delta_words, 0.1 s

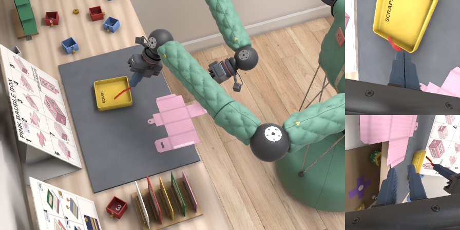R 66 1466 1190, -86 44 -26, -27 -82 -50, 18. L -163 1423 1175, -50 85 -15, 82 52 24, 0. Base. Camera 1534, -1 81 59, 100 1 0

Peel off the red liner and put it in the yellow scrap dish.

R right 0 L left 39 up 1 away 27 tipaway 0
